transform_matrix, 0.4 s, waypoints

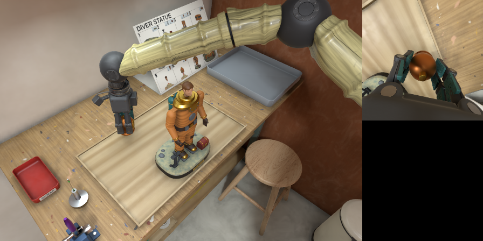R 912 15 84, 1 0 -100, 76 -65 0, 53. Base. Camera 373 309 725, 47 -50 -73, -71 -71 3
matrix: 0.654 0.756 0.006 0.912 0.756 -0.655 0.003 0.015 0.006 0.002 -1.000 0.084; gripper: 0.053
base: 0.000 0.000 0.000

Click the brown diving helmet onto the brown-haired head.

matrix: 0.839 0.544 0.008 0.859 0.544 -0.839 0.001 0.003 0.007 0.004 -1.000 0.218; gripper: 0.044
